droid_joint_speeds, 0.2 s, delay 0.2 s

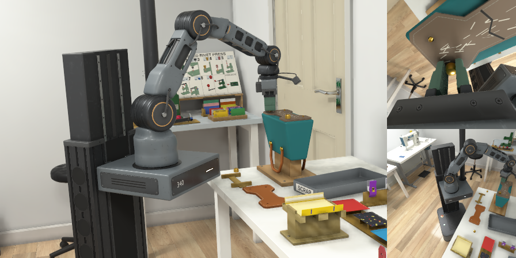R joints -67 27 90 0 63 -138, 250 454 243, 1 1 -100, 43 -90 0, 17. Torso joints 502. Base. Camera 1114 -1377 543, -54 82 -18, 84 54 -6

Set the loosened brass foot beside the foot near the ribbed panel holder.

[0.01, -0.01, 0.00, 0.02, -0.01, -0.74, 1.00, 0.000, 0.000, 0.000, 0.00]
